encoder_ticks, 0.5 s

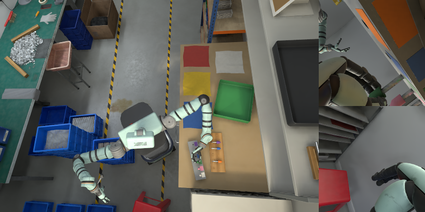R joints 143 136 -82 127 138 -108 58, 378 -424 197, 0 0 -100, 100 0 0, 81, tips 13 -10 103, 18 89 104, 3 90 105. L joints 91 116 -95 129 24 41 -46, 497 259 78, 90 -39 -17, 40 92 -1, 13, tips 14 -26 105, 18 -51 106, 4 -52 105. Torso joints 92. Base. Camera 565 115 1592, -38 7 -92, 47 87 -13
3673,3598,1113,3497,3615,815,2706,81,13,-10,103,18,89,104,3,90,105,3085,3373,963,3517,2319,2510,1524,13,14,-26,105,18,-51,106,4,-52,105,92,0,0,2048

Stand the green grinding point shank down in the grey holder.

3673,3598,1113,3497,3615,815,2706,81,13,-10,103,18,89,104,3,90,105,3079,3363,952,3513,2331,2513,1496,0,15,-40,100,17,-41,102,4,-48,103,92,0,0,2048
